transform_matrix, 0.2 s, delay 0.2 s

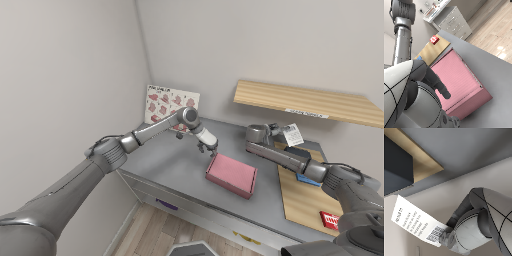R 604 -602 193, -3 -96 26, 65 -22 -73, 0, tips 17 43 134, 18 54 135, 7 48 68, -11 46 60. L 524 -137 141, 8 -6 -99, 57 82 0, 21, tips 14 -25 135, 16 -77 136, 7 -47 81, -11 -44 71. Base. Head -7 42. Camera 139 -12 683, 73 -9 -68, -12 -99 0
right matrix: -0.763 0.646 -0.033 0.604 -0.144 -0.219 -0.965 -0.602 -0.630 -0.731 0.260 0.193; gripper: 0.000; thumb: 0.017 0.043 0.134; index: 0.018 0.054 0.135; middle: 0.007 0.048 0.068; ring: -0.011 0.046 0.060
left matrix: -0.814 0.574 0.085 0.524 0.571 0.819 -0.057 -0.137 -0.102 0.002 -0.995 0.141; gripper: 0.021; thumb: 0.014 -0.025 0.135; index: 0.016 -0.077 0.136; middle: 0.007 -0.047 0.081; ring: -0.011 -0.044 0.071
base: 0.000 0.000 0.000
head: -0.120 0.739

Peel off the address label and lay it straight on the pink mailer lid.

right matrix: -0.722 0.637 0.270 0.597 -0.386 -0.048 -0.921 -0.556 -0.574 -0.769 0.281 0.189; thumb: 0.018 0.056 0.129; index: 0.020 0.042 0.131
left matrix: -0.814 0.574 0.085 0.524 0.571 0.819 -0.056 -0.137 -0.102 0.003 -0.995 0.141; thumb: 0.015 -0.025 0.135; index: 0.016 -0.076 0.136; middle: 0.007 -0.047 0.080
head: -0.117 0.740
